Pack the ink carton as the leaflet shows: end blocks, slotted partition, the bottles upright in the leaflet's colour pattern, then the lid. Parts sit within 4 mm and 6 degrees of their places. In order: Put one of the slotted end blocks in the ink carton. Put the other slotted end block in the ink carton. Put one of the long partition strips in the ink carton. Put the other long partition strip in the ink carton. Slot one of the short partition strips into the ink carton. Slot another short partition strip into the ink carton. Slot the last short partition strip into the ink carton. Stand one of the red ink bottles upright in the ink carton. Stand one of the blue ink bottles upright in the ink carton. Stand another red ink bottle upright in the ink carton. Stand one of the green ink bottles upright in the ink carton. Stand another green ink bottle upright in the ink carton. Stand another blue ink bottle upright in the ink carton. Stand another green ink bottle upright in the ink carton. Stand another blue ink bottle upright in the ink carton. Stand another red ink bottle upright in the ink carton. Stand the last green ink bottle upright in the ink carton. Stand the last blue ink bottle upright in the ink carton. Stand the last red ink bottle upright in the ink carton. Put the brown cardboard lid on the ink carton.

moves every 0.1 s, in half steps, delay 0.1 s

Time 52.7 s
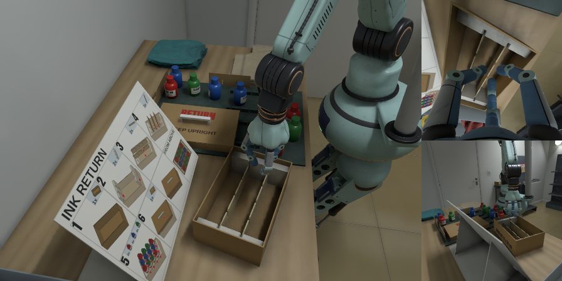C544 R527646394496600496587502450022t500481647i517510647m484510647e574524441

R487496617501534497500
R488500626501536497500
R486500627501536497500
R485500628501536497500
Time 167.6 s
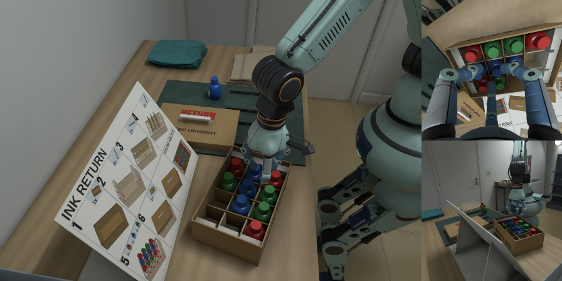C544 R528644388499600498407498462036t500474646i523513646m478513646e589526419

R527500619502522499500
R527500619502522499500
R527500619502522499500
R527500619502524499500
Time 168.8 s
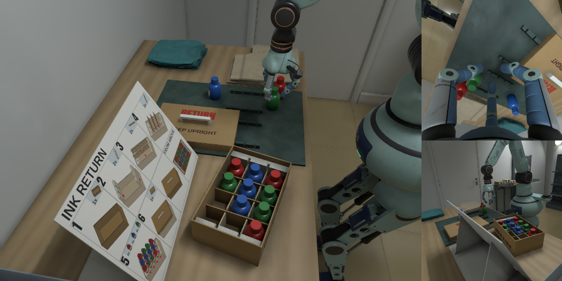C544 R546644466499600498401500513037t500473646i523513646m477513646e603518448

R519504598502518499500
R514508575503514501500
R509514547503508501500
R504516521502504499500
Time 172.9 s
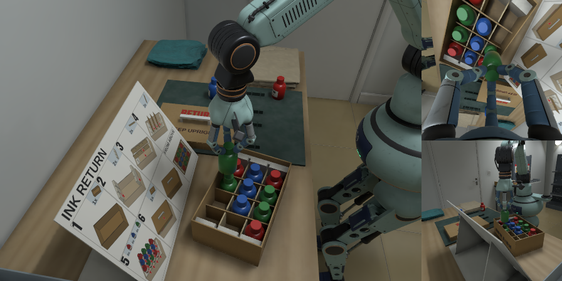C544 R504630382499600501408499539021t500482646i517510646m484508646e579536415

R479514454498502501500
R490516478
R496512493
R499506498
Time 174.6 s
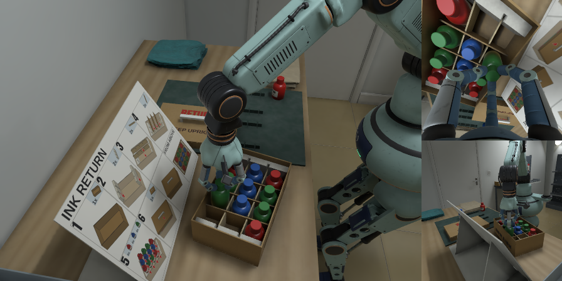C544 R501652376500600499409500541021t500483646i517511646m484509646e570548409

R500532500t500502499i497499499m503499499
R500514500t500499500i501501500m499500500
Rt500497500i503502500m497502500
Rt500497500
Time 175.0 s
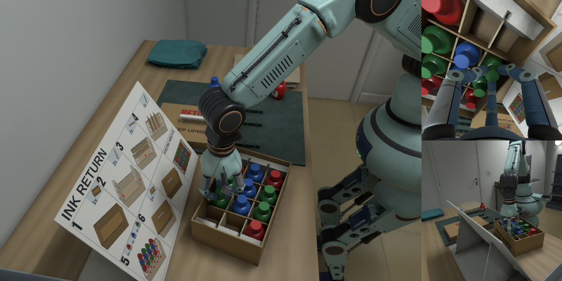C544 R501658376500600499409500541024t500481646i518511646m483510647e569550409

hold
hold
R498474501i502502500
R498448508500498500500t500496500i505504500m496503500
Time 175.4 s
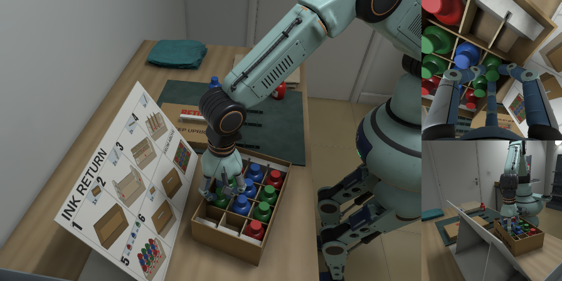C544 R501658376500600499409500541027t500479646i519511646m481511646e569550409

R499438532500490500500i503502500m496502500
R501442559500480500500t500496500
R498464588500472500500i500499500
R497486608500466500500
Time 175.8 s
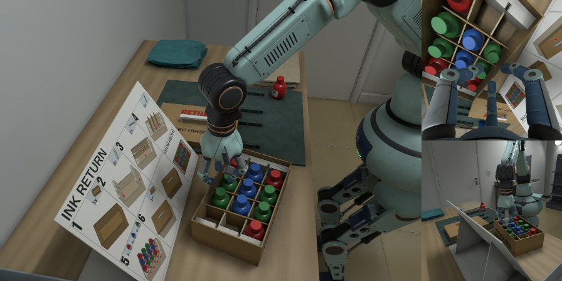C544 R501645385499600498405500531036t500474646i522514646m478513647e573541416

R498498619500462500500
R497500622500460500500
R497500622502460499500
R497500625502460499500
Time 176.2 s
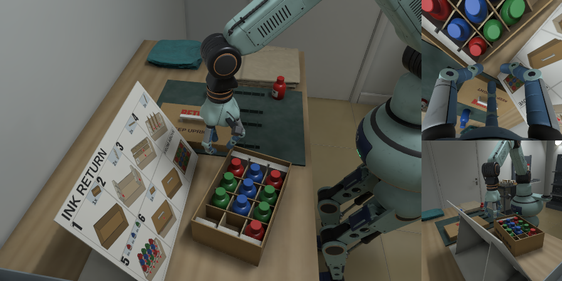C544 R500644411499600498400499503036t500474646i522513646m477513647e575537429

R496502623500460500500
R497502625501460502500
R497500625501458502500
R498500624501458502500
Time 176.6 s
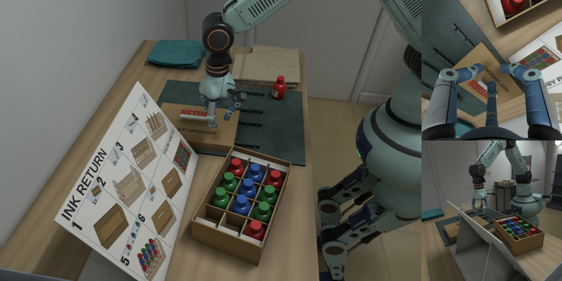C544 R500645438499600498404499473036t500474646i522513646m477513647e575536440

R497500622502460499500
R496500623502460499500
R494502624501460502500
R496500623501460502500
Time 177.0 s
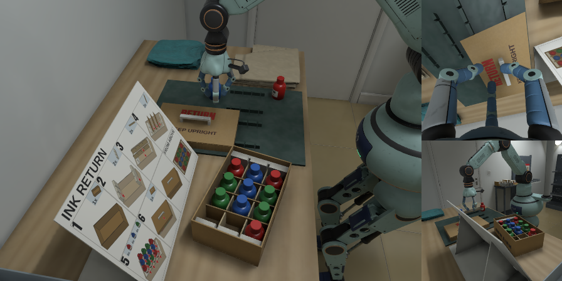C544 R499645465500600498416499446036t500474646i522513646m477513647e574539452

R498500624501460502500
R498502619501460502500
R497506603503466501500
R497510579503474501500
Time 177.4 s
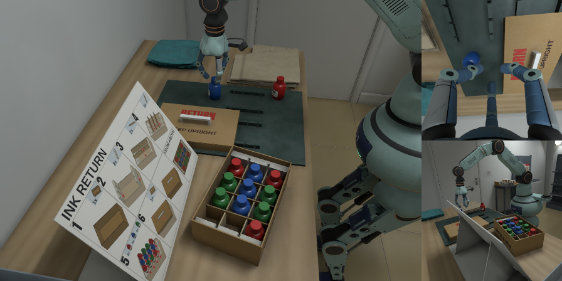C544 R499645489499600498433498426036t500474646i522513646m477513647e572543461

R499514546503484501500
R500516522500492500500
R498510508
R499508503
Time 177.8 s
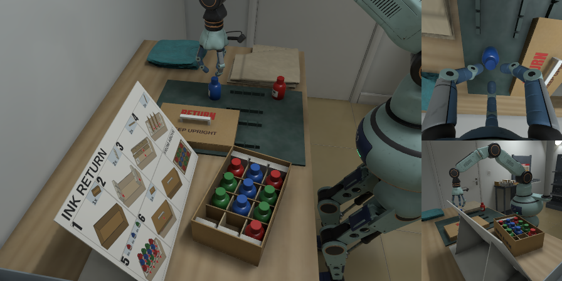C544 R499648501499600498444498417036t500474646i522513646m477513647e571548468

hold
hold
hold
R501522497503500501500
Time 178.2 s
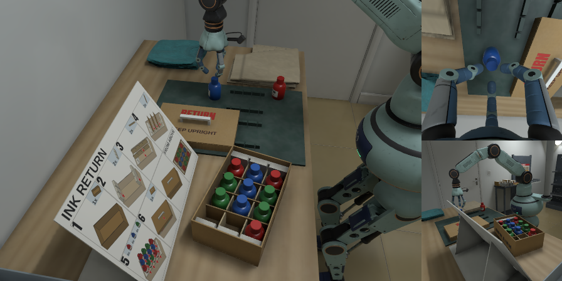C544 R499648501499600499444498417036t500474646i522513646m477513647e571549468

R501540497t500505500i496498500m504498500
R499542498503500501500t500509500i492495500
R500532500t500504500i497498500m504498500
R500518500t500504500i497498500m504497500
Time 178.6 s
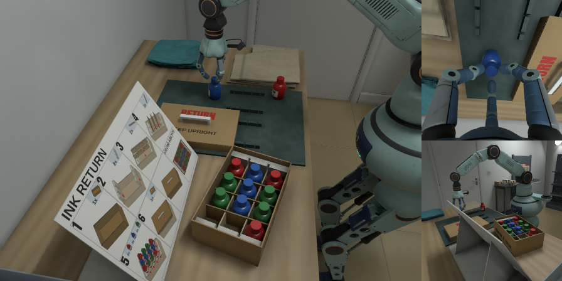C544 R499655501499600500444500417029t500478646i519511646m480512647e569551468

Rt500498500i501501500m504497500
R500500500t500502499i498499499m502499499
Rt500505498i494496497m505497497
Rt500504499i495497498m503498498
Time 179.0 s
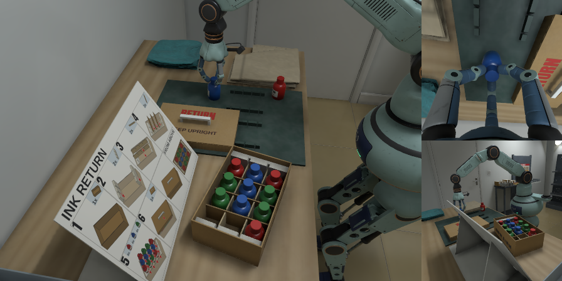C544 R499657501499600500444500417023t500481646i517510646m483510646e568552468

Rt500504499i495497498m505498498
R500494500t500504498i494497497m506497497
R500474500t500505498i493496497
R500448500m506496497
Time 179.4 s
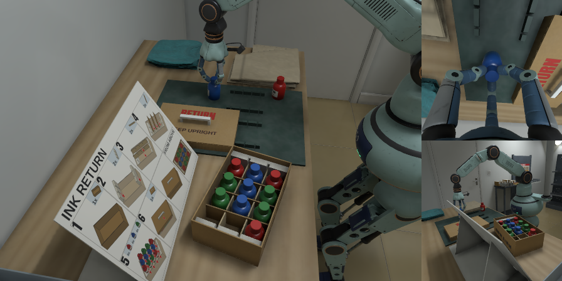C544 R499655501499600500444500417022t500481646i517510646m484509646e569551468

R502416489
R503398472t500506498i493496497m507496497
R504404442t500507497i492495496m508496496
R505426415i491494496m509495496
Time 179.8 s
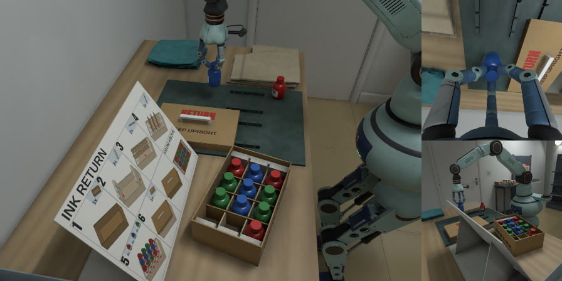C544 R499636494498600501444500417022t500482646i516510645m484509646e575541462

R507456395t500507497
R509480384
R508494379
R507498377
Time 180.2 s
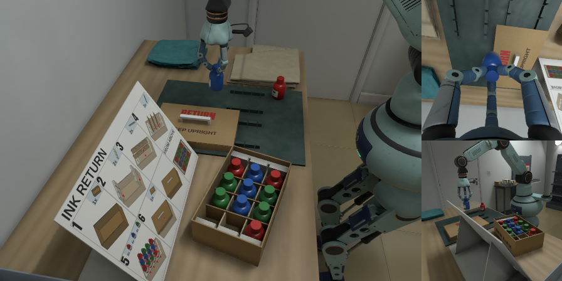C544 R501630470499600501444500417021t500482646i516510646m484509646e580533450

R508500379
R508500379
R508500379
R508498379
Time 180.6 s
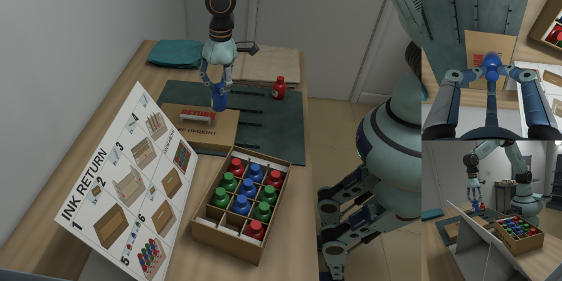C544 R502630443499600501444500417021t500482646i516510646m484509646e582530440

R508498379
R508500379
R508500379
R507500377
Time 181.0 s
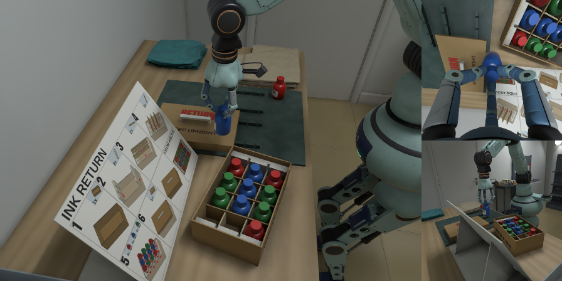C544 R504630416499600501444500417021t500482646i516510646m484509646e582530430

R507500377498502501500
R507500377
R508498379
R507498380
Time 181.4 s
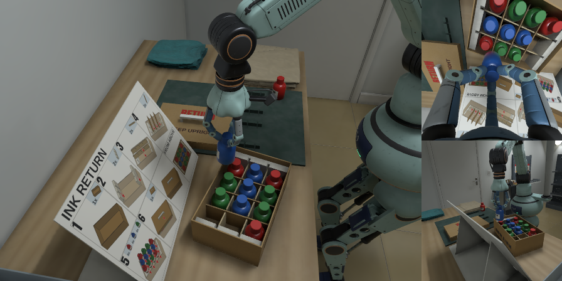C544 R505629390498600500443499418021t500482646i516510646m484509646e581533419

R507500377
R508500382
R507504402
R505508425
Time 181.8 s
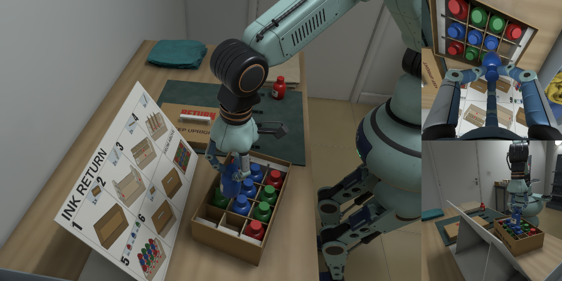C544 R507630365499600500443499418021t500482646i516510646m484509646e579539407

R503512455
R500516478
R498512494
R499508498i490495495m508496496
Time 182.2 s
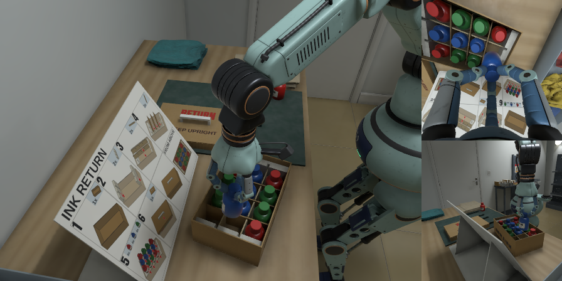C544 R507633358499600500443499418021t500482646i516510646m484509646e578542403

hold
hold
hold
R503524501499498498500
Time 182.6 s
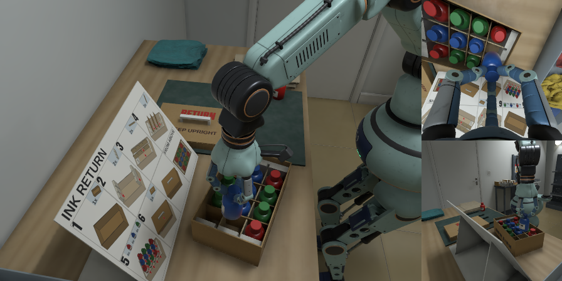C544 R507633358499600500443499418021t500482646i516510646m484509646e577542403

R503546498499498496500
R501542497499498496500
R499528498
R500524500
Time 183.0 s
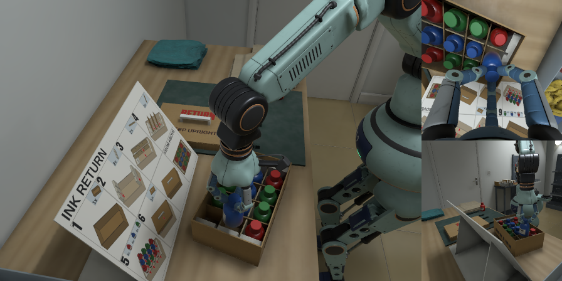C544 R507642358501600499444500417021t500482646i516510646m484509646e575546402

R501532502
R500546500
R502556499
R502554499
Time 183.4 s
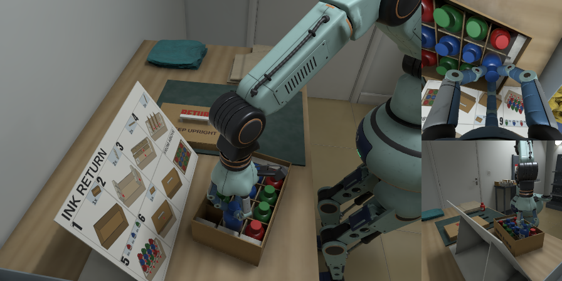C544 R508649358501600499444500417021t500482646i516510646m484509646e573548401

R500548500t500506498i493495497m506497498
R500530500t500502499i498498499m502499499
R500512500t500499500i501501500m499501500
R500502500t500497500i503502500m497501500
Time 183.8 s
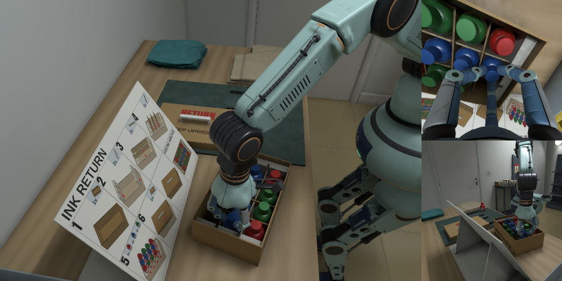C544 R508658358501600499444500417023t500481646i517511646m483510646e571552400

Rm498501500
hold
Rt500498500i501500500m499501500
R500496500t500498500m499501500
R501474502i501500500m499501500
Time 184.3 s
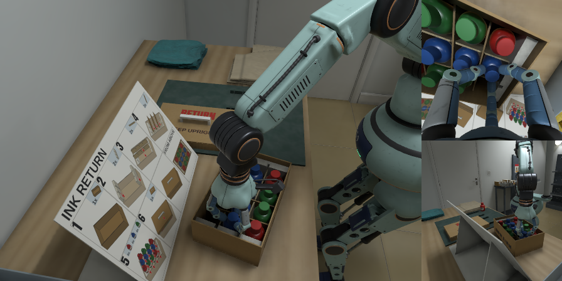C544 R508658358501600499444500417029t500478646i519512646m481511646e571552400

R503450505t500496501i504501501m497502501
R511438527
R519440554
R528460582t500499500i501501500
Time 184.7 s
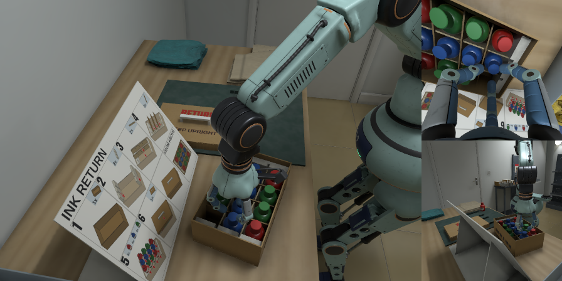C544 R509648362501600499445499417035t500474647i522513647m478512647e576543405

R534486602
R538498611
R541500615
R542500616
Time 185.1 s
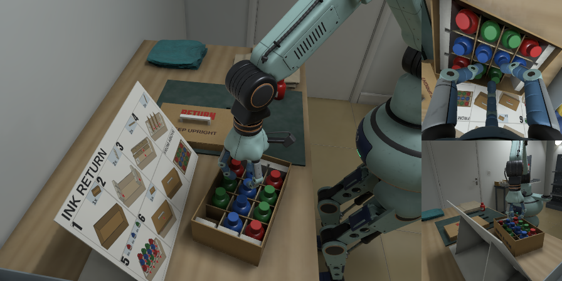C544 R516644381500600499444499417036t500474647i523513647m478513647e581534414

R542500616
R540500618
R539500616501500502500
R541500615
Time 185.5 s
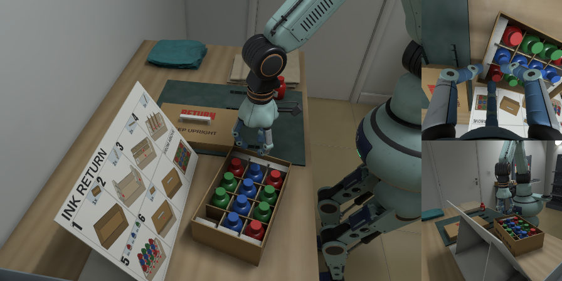C544 R526644410500600498444499417036t500474647i523513647m478513647e591524430

R542500616
R541500615
R539500616
R539500616
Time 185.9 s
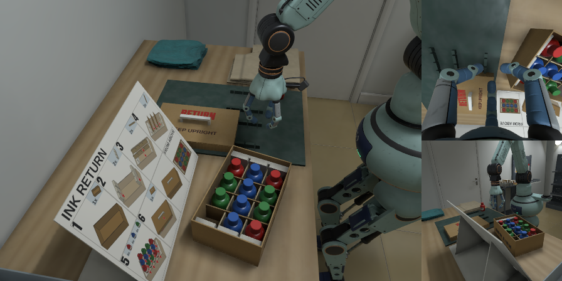C544 R535644435499600498444498417036t500474647i523513647m478513647e598519439

R539500616
R539500616
R540502618
R540502618
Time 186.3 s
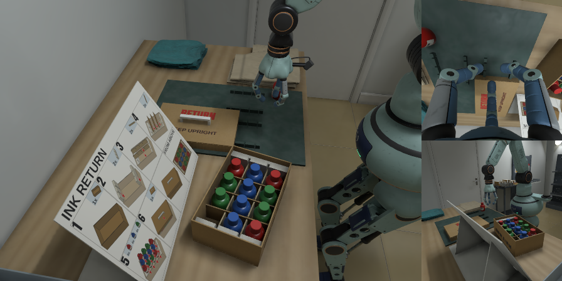C544 R544644460499600499444498417036t500474647i523513647m478513647e602518447

R538500619
R537500617500502500500
R537500613
R531504597503500501500
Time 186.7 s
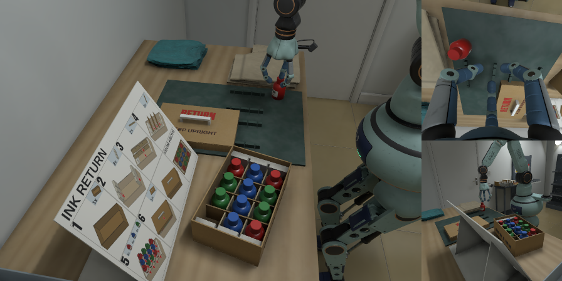C544 R553645486499600498444498417036t500474647i523513647m478513647e604518456

R525510577
R515514548
R506516523
R500512507
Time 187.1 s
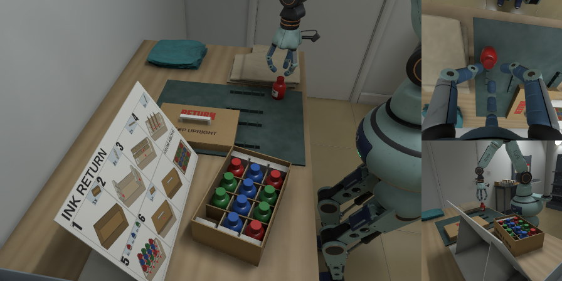C544 R558647500499600499444498417036t500474647i523513647m478513647e603520461

R499508503
hold
R500502500
hold
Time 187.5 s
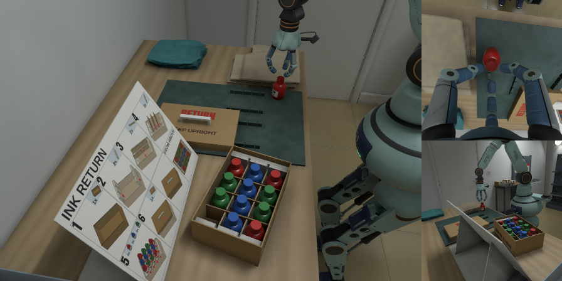C544 R558648500499600500444499417036t500474647i523513647m478513647e603521462

hold
R499520498
R497538499t500505500i496497500m505497500
R497538499
R498530501t500505500i496498500m505497500
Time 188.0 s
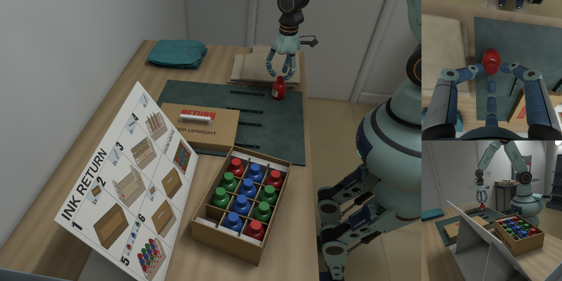C544 R558654500499600499444499417032t500476647i521512647m480512647e599523464

R500516500t500505500i496498500m504497500
Rt500505500i496498500
R500500500t500503499i497498499m504498498
Rt500505497i493495496m508496495
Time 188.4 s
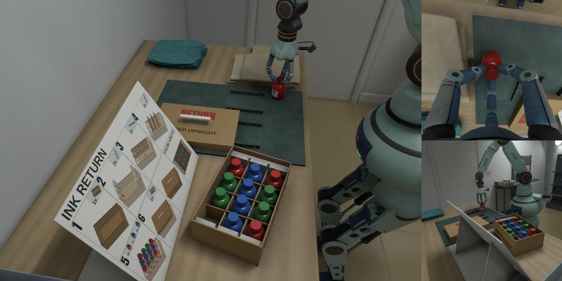C544 R558656500499600500444499417023t500481647i518511647m484509647e598524465

R500496500
R500472500t500505497i493496496
R499442498m506497498
R498410494500502500500m505497498
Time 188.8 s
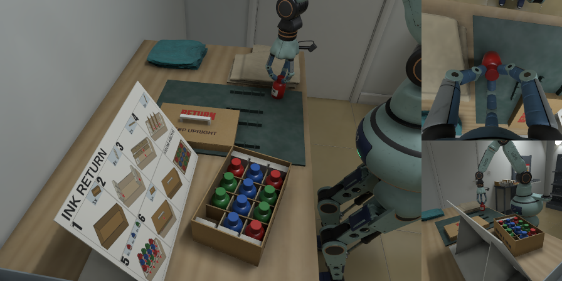C544 R558652500499600500444499417022t500481646i517510646m485508646e601522462

R493392483501506497500t500506498i493495497m506497498
R479404451501516497500t500507497i492494496m507496496
R463432419500524500500t500508497i491493496m509495496
R453466397500530500500m508495496
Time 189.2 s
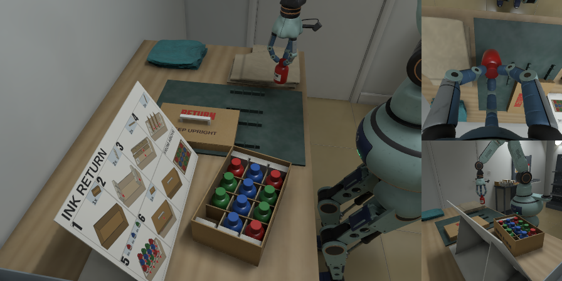C544 R554632493499600501437500422021t500481646i517510646m486508646e611515451

R448488386499532498500
R448500383497534499500
R447502381498536501500
R447502381498536501500
